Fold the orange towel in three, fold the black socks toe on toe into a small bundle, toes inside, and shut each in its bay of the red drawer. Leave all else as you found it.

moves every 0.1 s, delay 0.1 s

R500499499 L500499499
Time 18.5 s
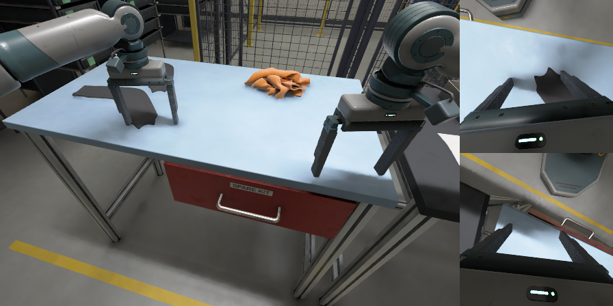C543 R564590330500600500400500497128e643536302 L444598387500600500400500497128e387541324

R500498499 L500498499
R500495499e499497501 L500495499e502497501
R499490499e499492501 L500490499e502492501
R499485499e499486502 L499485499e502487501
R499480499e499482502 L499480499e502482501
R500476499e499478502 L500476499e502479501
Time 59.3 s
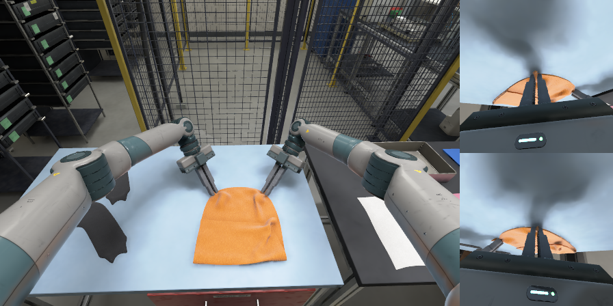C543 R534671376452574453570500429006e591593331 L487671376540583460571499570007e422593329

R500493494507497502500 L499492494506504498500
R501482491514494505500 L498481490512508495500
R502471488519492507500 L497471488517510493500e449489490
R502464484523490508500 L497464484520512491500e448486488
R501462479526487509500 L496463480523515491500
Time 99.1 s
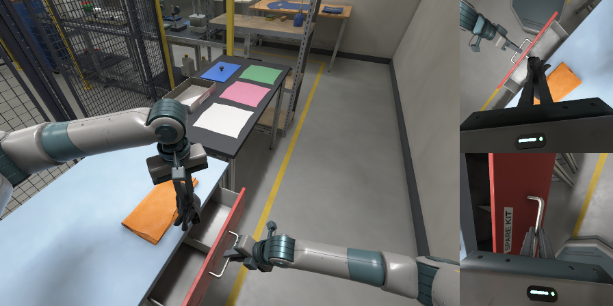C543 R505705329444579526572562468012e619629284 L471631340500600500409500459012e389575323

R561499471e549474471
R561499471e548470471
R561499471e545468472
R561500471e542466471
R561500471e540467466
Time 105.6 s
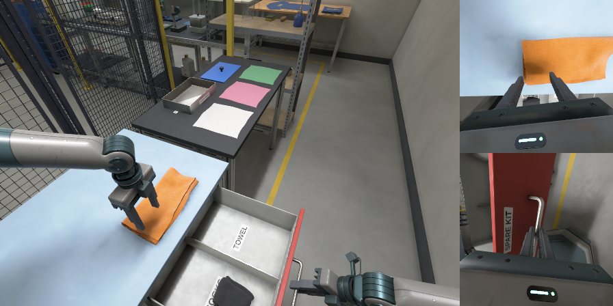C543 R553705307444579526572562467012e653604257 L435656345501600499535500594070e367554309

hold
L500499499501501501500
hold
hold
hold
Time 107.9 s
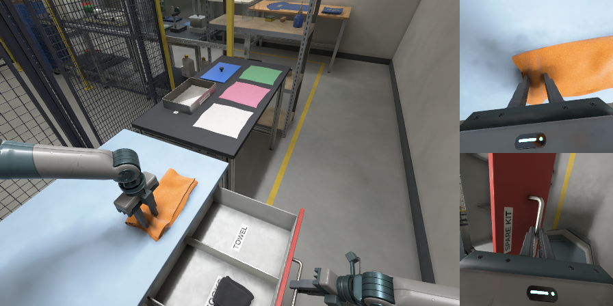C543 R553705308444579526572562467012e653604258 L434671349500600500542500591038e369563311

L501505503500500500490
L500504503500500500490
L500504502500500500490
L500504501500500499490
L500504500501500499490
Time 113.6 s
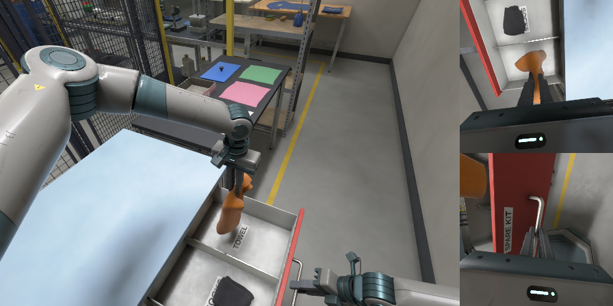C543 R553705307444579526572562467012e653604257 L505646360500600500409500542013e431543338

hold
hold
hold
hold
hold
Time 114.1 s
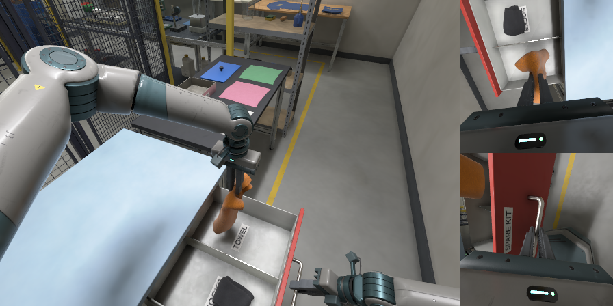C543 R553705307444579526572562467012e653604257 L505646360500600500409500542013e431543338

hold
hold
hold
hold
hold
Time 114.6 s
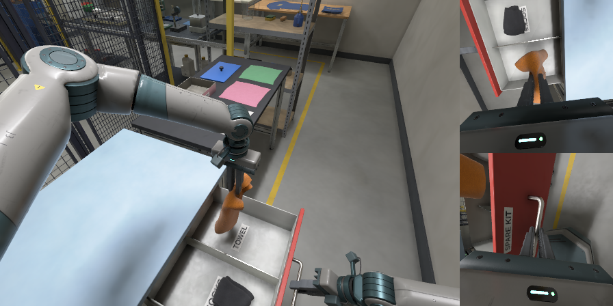C543 R553705307444579526572562467012e653604257 L505646360500600500409500542013e431543338

L488513503501499501500
L478526508501499503500
L470537512502499504500
L469538513502500504500
L472539511502500503500e496524501
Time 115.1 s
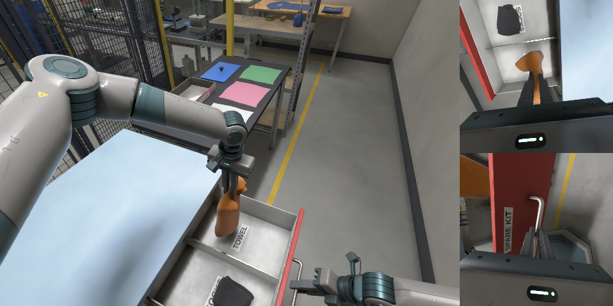C543 R553705307444579526572562467012e653604257 L500653363497600501409497542013e429547338

L479539508502500503500e500524500
L494538502501500501500e507525500
L509538495500500499500e516529501
L525537488500499497500
L535538482499499496500
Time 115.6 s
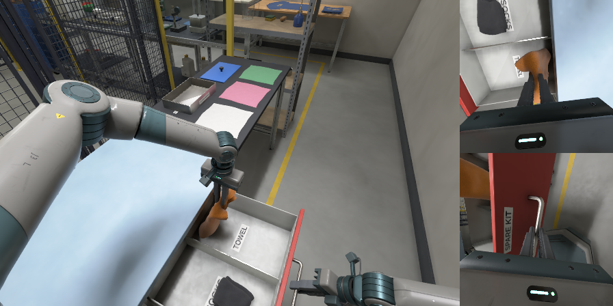C543 R553705307444579526572561467012e653604257 L494671366495600502409494542013e430559338

L541538479499500495500
L541538480498500494500
L539540481498500494500e528538493
L537540482498500494500e527539491
L534541483498500495500e528537489
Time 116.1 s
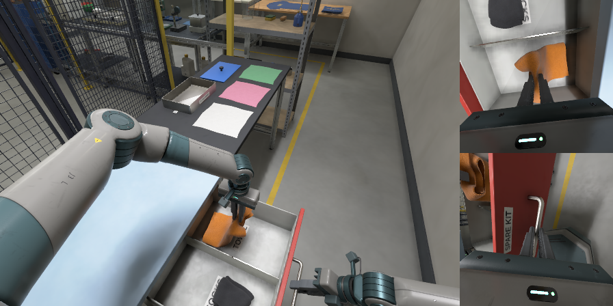C543 R553705307444579526572562467012e653604257 L512690357502600498409502542013e444577336

L532540484499500495500
L529537486
L526535486501500499500
L523533488
L520532490502499502500e529535481
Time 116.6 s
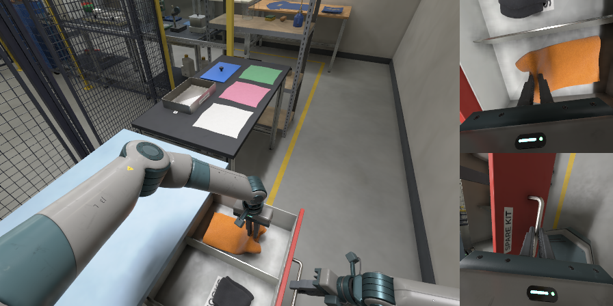C543 R553705307444579526572562467012e652604257 L524706351506600497409507542013e454590332

L514530493503499504500e528533480
L509527494503500505513e526531480
L508518495503501504500e522521484
L510509494502500502529
L513503493
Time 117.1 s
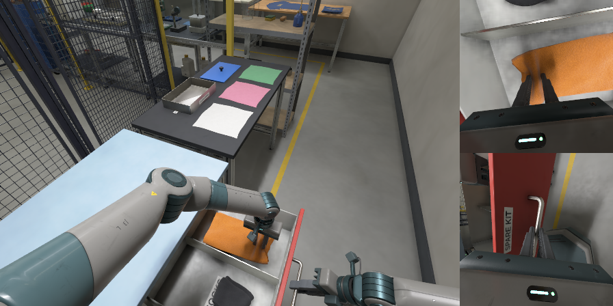C543 R553705307444579526572562467012e652604257 L531719349501600499409501542026e465603324

L513503492500500500526
L514503492
L511501493
L508487494
L503472496
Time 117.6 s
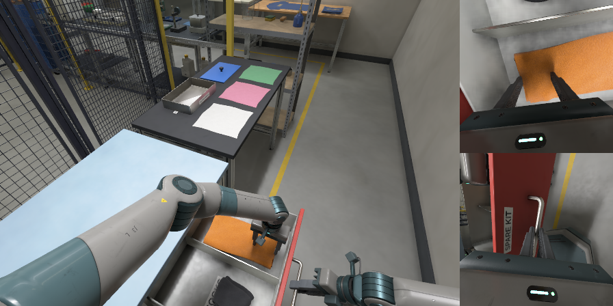C543 R553705308444579526572562467012e652604257 L537720346499600500409500542076e471605321

L496456499
L490447500
L483439500
L479433499
L475429498e464451523
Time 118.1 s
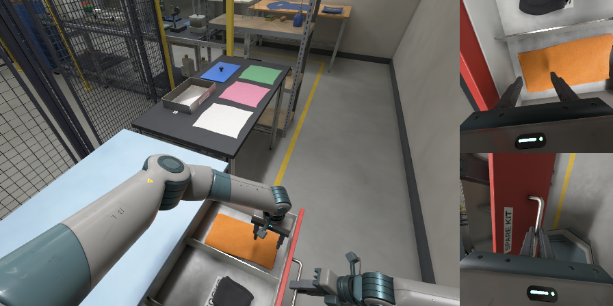C543 R553705307444579526572562467012e652604257 L534699346500600501409500542076e459589331

L473428497e464448520
L470430496
L467433495
L461441491
L454449487e453460504
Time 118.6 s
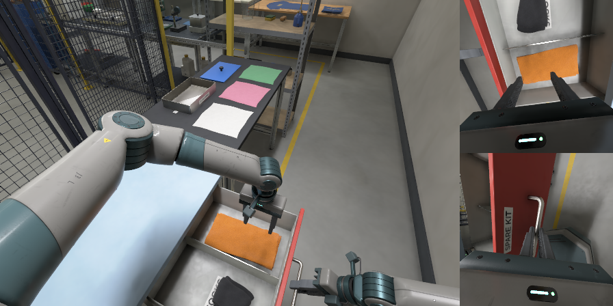C543 R553705307444579526572562467012e652604257 L524672345501600501409500542076e445571337

L445459481
L439466477
L434472474
L431474473
L430475473e435476482
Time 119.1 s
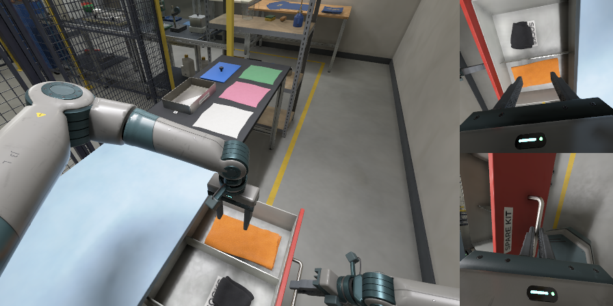C543 R553705307444579526572562467012e653604257 L501654337501600501409500542076e420556337

L430476472
L431476472
L431477472
L430476472
L430476472e431480453
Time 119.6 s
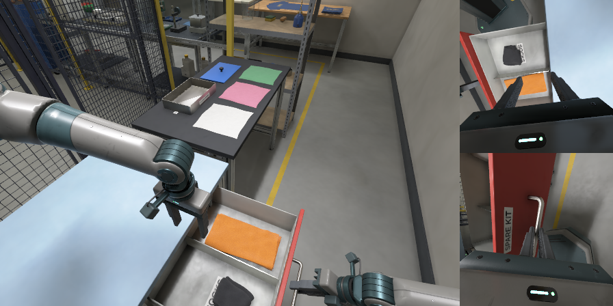C543 R553706307444579526572562467012e653604257 L471644326501600501409500542076e391548326

L430476471
L435478473
L454484480
hold
hold
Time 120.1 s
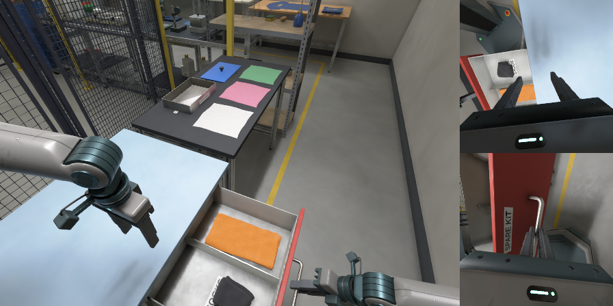C543 R554705308444579526572561467012e653604258 L443634315501600501409501542076e362541303

hold
hold
R485500505
R470500512
R452500521
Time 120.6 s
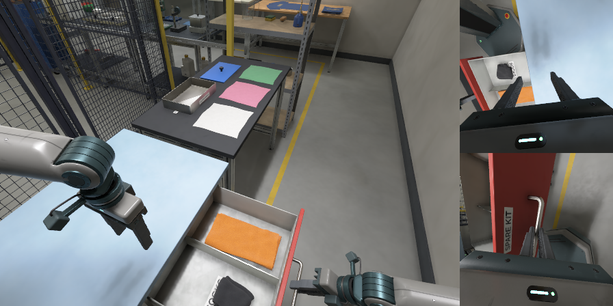C543 R553705308444579526572561467012e653604257 L442633315500600500409500542076e361540303

R442500525e466539525
R437500528e460541529
R436500528e457539531
R436500528e454537530
R437500528e451534531
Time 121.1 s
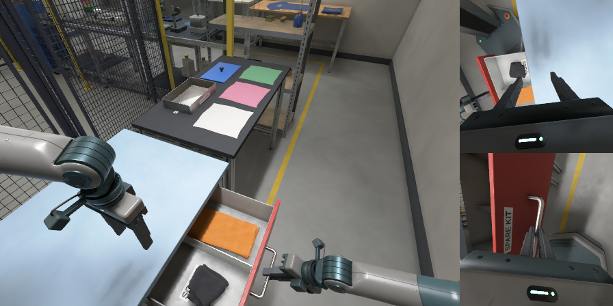C543 R530705319445579525572561467012e638621268 L442634315500600500409500542076e362541303

R437499528e448531531
R437499528e447527530
R437499528e445523530
R438499528e444519529
R443499525e447515526
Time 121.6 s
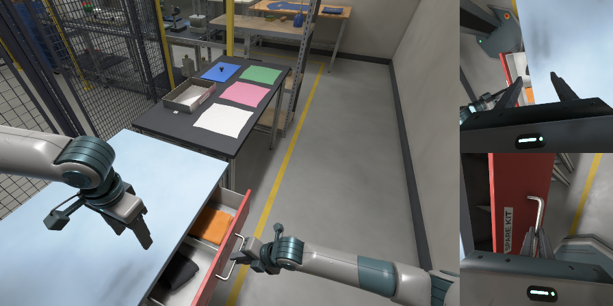C543 R502705331445579525572561467012e616634282 L442633315500600500409500542076e362540303

R449499522e452511523
R459499518 L500499499
R468499514
R474499511
R478499509
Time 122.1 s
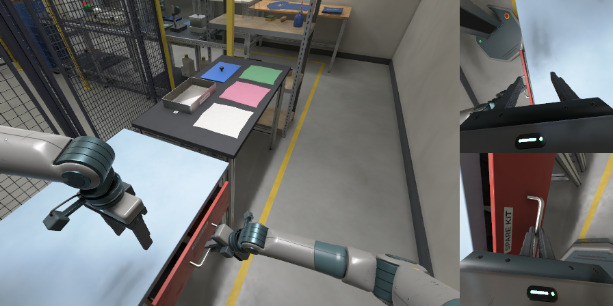C543 R480705341445579525572561467012e594639292 L442634315500600500409500542076e362540303

R485499506
hold
R496499501
hold
hold
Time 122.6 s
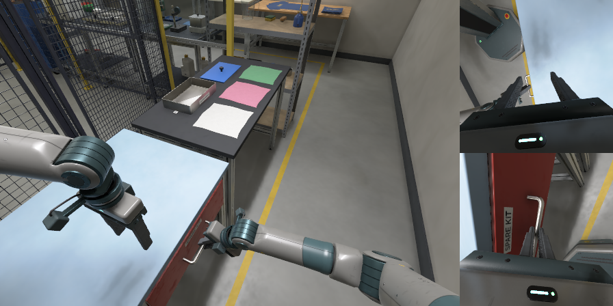C543 R475705343445580525572561467012e590639293 L442633315500600500409500542076e362540303

hold
R498499500501501501533
R500497499
R506488496
R515478493500500501500e520492502
R523469490e528488502
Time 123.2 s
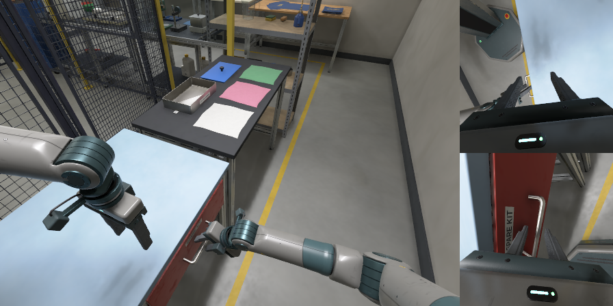C543 R477703342445579526572561467045e593639292 L442634315500600500409500542076e362540302

R527465488e531486502
R530461486e534485499
R533459484e536482497
R536457482e539480496
R537456481e540478496
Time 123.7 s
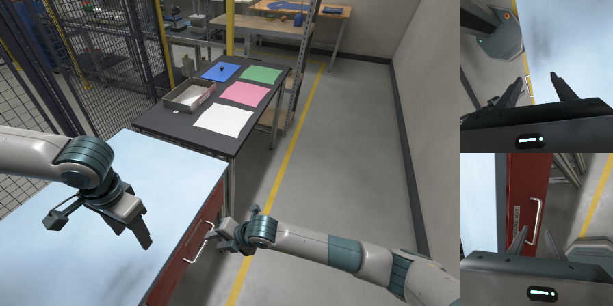C543 R487689338444579526571562467045e605634292 L442633315500600500409500542076e362540302

R538455482e540476496
R536458483e537475496
R525471488
R513485493
hold
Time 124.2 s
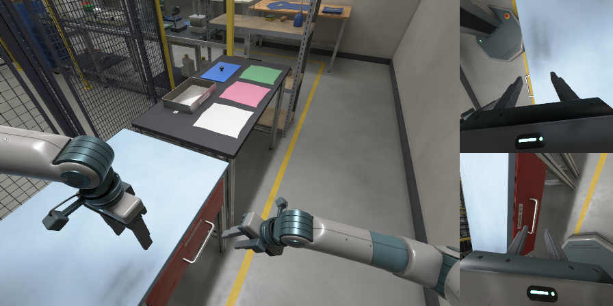C543 R502671331444579526571562467045e621624289 L442633315500600500409500542076e362540303

R500499499
hold
hold
hold
hold
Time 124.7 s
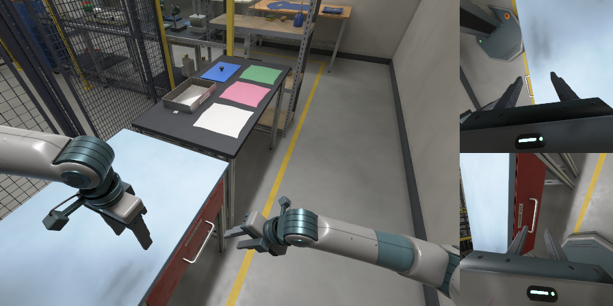C543 R503670330444579526572562467045e622623289 L442633315500600500409500542076e362540302

hold
hold
hold
hold
hold
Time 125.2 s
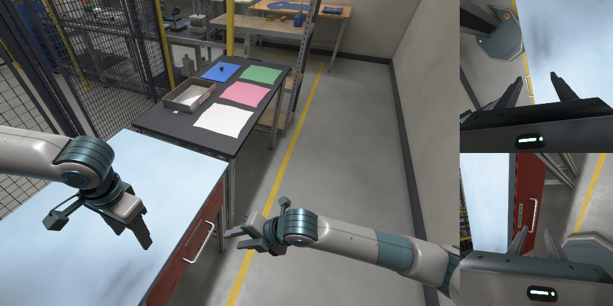C543 R503670330444579526572562467045e622623289 L442633315500600500409500542076e362540302

done
